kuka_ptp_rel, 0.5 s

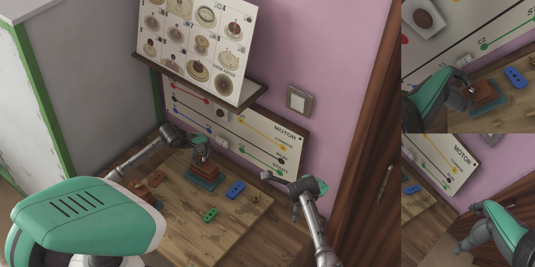R joints -10 118 22 115 91 -51 42, 507 -307 273, 0 0 -100, 100 0 0, 96, tips 15 -12 123, 21 106 124, 4 106 125, -13 107 122, -28 104 102. L joints 55 19 -36 82 31 -75 27, 642 95 114, 0 -12 -99, -99 13 -1, 35, tips 15 -23 124, 24 -72 125, 6 -74 125, -10 -41 59, -22 -41 52. Torso joints 254. Base. Camera -306 -464 1385, 60 35 -72, 48 -88 -3

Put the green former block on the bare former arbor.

L: PTP_REL {A1 1.81, A2 1.48, A3 1.19, A4 2.69, A5 9.66, A6 -1.38, A7 -13.23}
L: GRIP(49.3)
L: SET_thumb({thumb_x 0.0, thumb_y 2.1, thumb_z -0.1})
L: SET_index({index_x 0.0, index_y -1.8, index_z 0.0})
L: SET_middle({middle_x -0.3, middle_y -2.0, middle_z 0.0})
L: SET_ring({ring_x 0.1, ring_y -0.3, ring_z 0.1})
L: SET_little({little_x -0.2, little_y 0.0, little_z 3.6})
